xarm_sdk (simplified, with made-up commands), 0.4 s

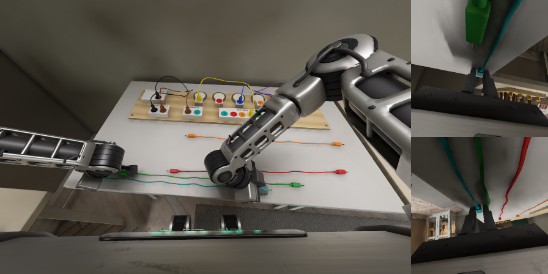R 225 -182 17, -6 -71 -70, 100 -9 0, 17. L 274 379 17, 6 71 -71, -100 9 0, 17. Base. Head -1 55. Camera 112 -1 465, 57 -1 -82, -1 -100 0
right.set_servo_cartesian([225.3, -182.5, 16.6, -180.0, 45.3, 84.9])
right.set_gripper_position(129)
left.set_servo_cartesian([274.3, 378.9, 16.5, 179.8, 45.1, -95.0])
left.set_gripper_position(129)
base.move(0.0, 0.0, 0.0)
head.move(-0.8, 55.0)

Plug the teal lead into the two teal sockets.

right.set_servo_cartesian([225.1, -183.0, 14.8, -179.9, 44.9, 85.0])
right.set_gripper_position(0)
left.set_servo_cartesian([274.3, 378.7, 14.6, 180.0, 45.2, -94.9])
left.set_gripper_position(0)
